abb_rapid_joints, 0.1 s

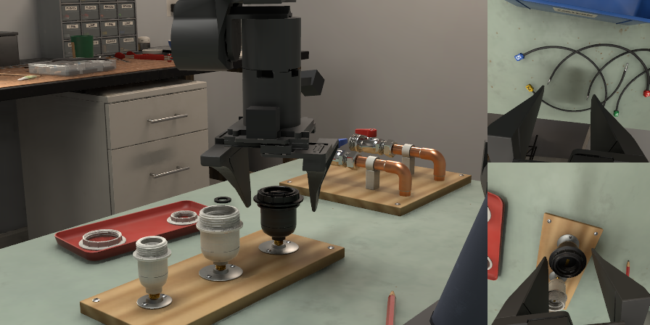R joints 28 -3 120 63 90 -89, 305 -222 68, 0 0 -100, -89 -46 0, 70. L joints 1 27 73 82 89 -3, 399 296 113, -4 -1 -100, 6 100 -1, 75. Camera -159 357 288, 65 -73 -24, -75 -66 -2
T_ROB_R: MoveAbsJ [27.6,-2.7,119.5,63.2,90.2,-89.5], vmax, fine, tool0;
T_ROB_R: g_MoveTo 69.8;
T_ROB_L: MoveAbsJ [0.7,27.0,73.1,81.9,89.3,-2.9], vmax, fine, tool0;
T_ROB_L: g_MoveTo 75.0;

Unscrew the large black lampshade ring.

T_ROB_R: MoveAbsJ [27.4,1.3,115.4,63.1,90.2,-64.9], vmax, fine, tool0;
